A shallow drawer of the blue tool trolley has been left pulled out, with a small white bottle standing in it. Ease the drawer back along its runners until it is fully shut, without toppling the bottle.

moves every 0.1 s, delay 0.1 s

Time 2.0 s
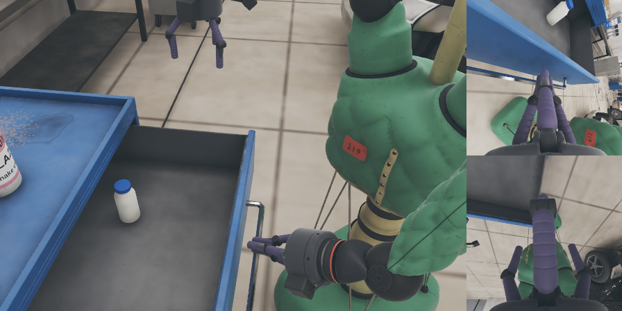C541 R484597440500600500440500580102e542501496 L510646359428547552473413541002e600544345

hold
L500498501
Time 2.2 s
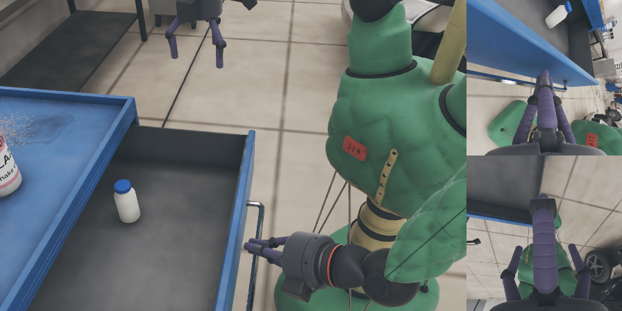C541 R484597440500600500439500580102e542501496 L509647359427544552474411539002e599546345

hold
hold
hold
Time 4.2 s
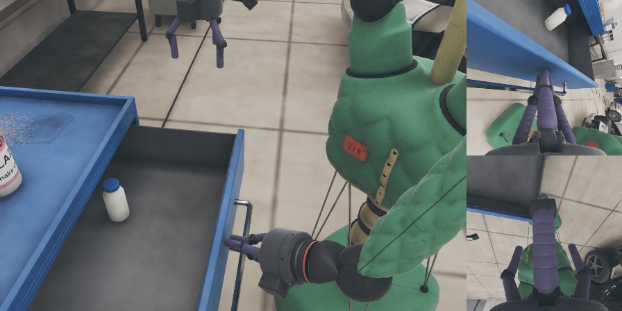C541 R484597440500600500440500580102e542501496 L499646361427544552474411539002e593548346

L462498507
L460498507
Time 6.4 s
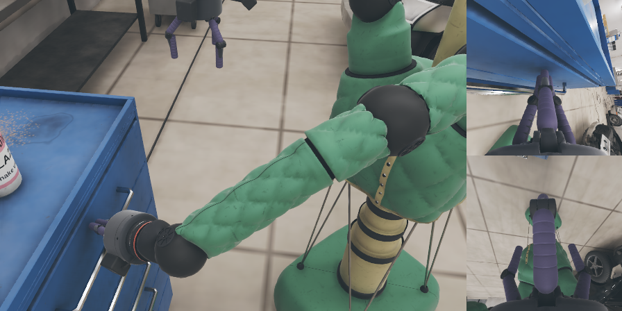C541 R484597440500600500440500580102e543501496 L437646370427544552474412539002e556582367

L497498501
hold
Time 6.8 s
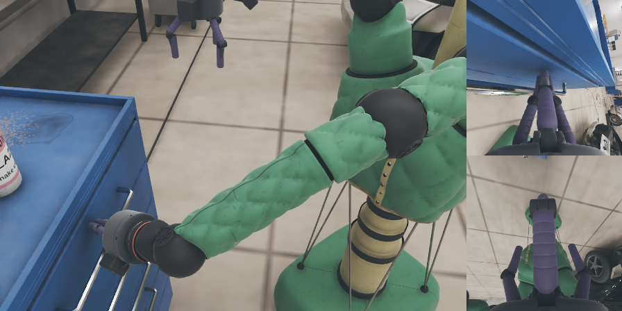C541 R484597440500600500439500580102e543501496 L437646370427544552474411539002e556584368

hold
hold
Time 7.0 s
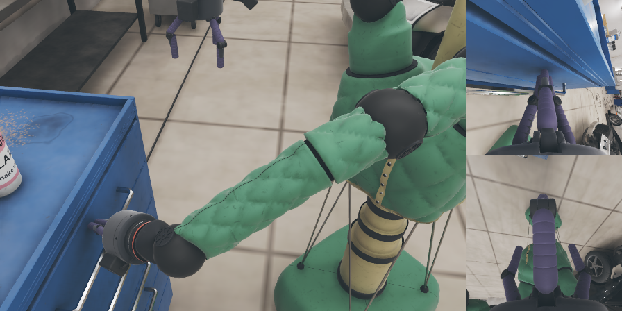C541 R484597440500600500439500580102e542501496 L437646370427544553474411539002e556584368

hold
L508495499
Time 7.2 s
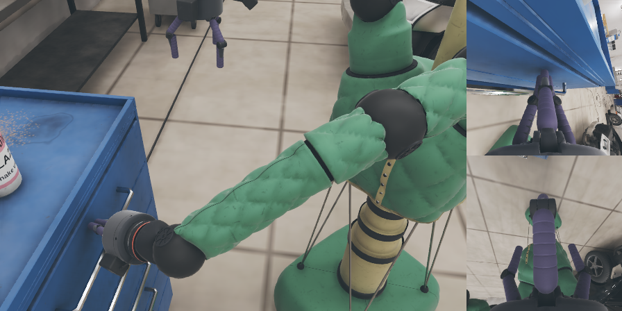C541 R484597440500600500440500580102e542501496 L437646370427544553474411539002e556585368

L520491497500500501540
L536486495500500500540
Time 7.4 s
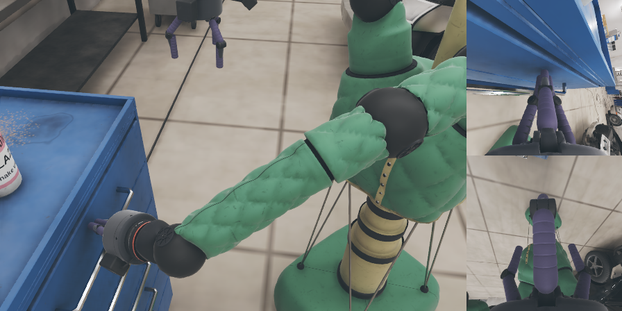C541 R484597440500600500440500580102e542501496 L437646369427544552474411539002e556584367

L548482493500500500540
L552476493500500500540
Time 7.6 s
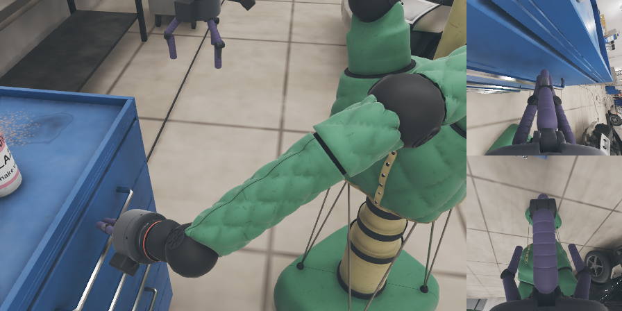C541 R483597440501600500440500580102e542501496 L443644368427544552474411538003e559576364

R502498500 L550475493500501500540
L545475494500501500540
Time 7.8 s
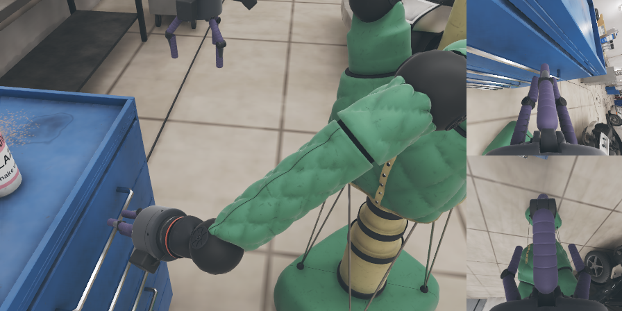C541 R484597440500600500440500580102e543501496 L454639367426544552475411538041e567562359

L539476495500501499540
L531480496500501499539
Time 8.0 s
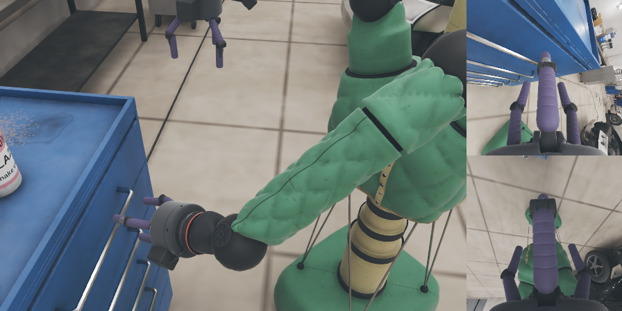C541 R484597440500600500439500580102e542501496 L459636366426543552475411539067e569558358

L523483497
L514490499
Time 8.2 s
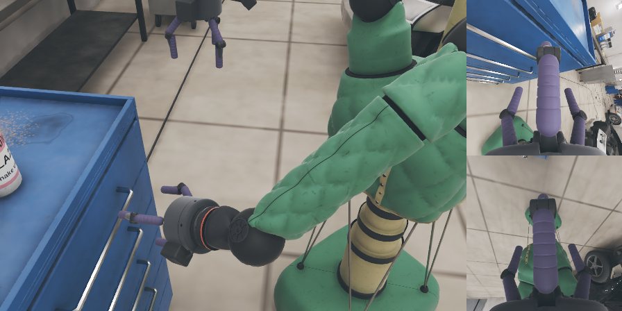C541 R484597440500600500439500580102e542501496 L464633366427544552474411539100e574553357

L507494500
hold
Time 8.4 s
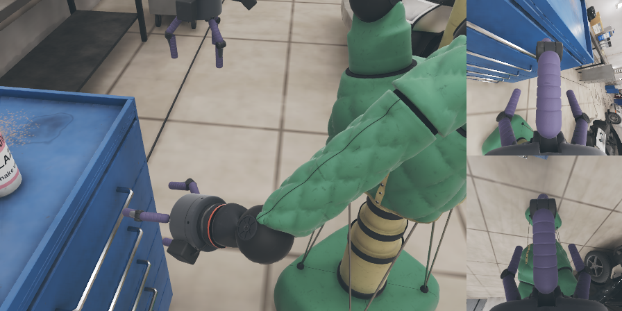C541 R484597440500600500440500580102e542501496 L466631365427544552474411539100e576550356

hold
R502498500
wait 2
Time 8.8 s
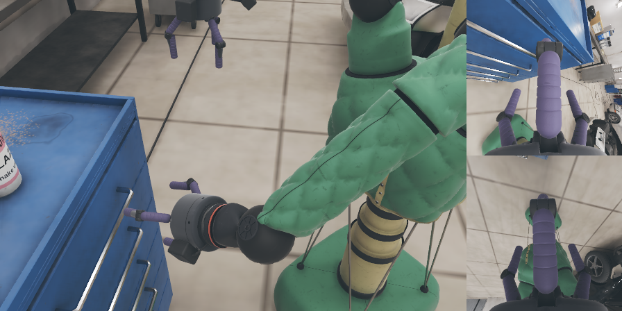C541 R484597440500600500440500580102e542501496 L467631365427544552474411539100e576550356

hold
hold
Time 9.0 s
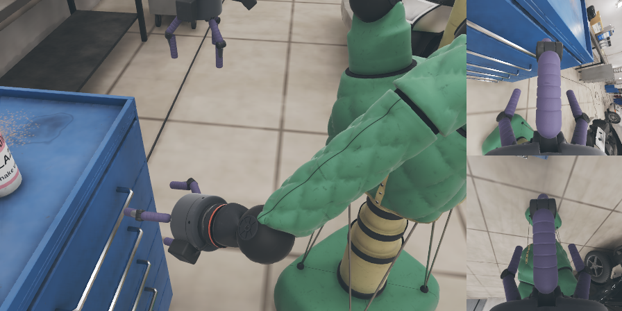C541 R484597440500600500440500580102e542501496 L467631365427544553474411539100e576550356

hold
hold
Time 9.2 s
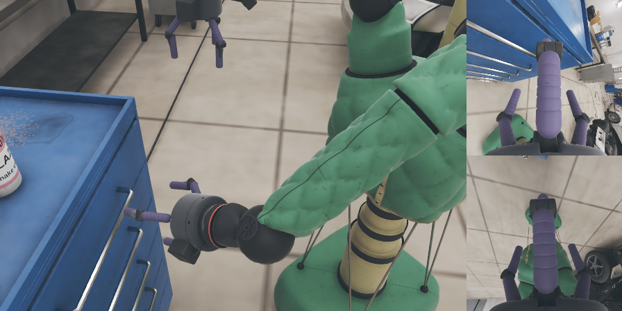C541 R484597440500600500440500580102e542501496 L467631365427544553474411539100e576550356

hold
hold
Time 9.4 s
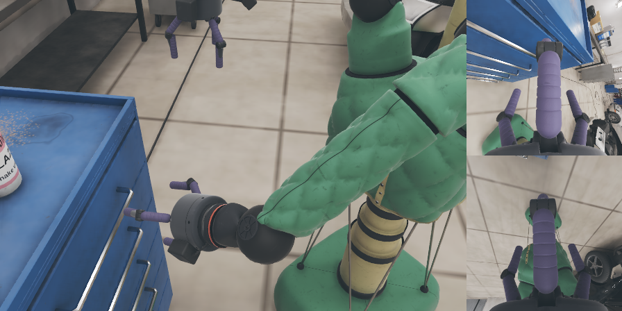C541 R484597440500600500440500580102e542501496 L467631365427544553474411539100e576550356

hold
hold
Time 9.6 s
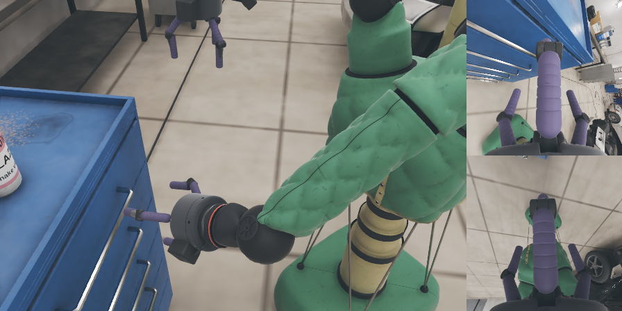C541 R484597440500600500440500580102e542501496 L467631365427544553474411539100e576550356

done
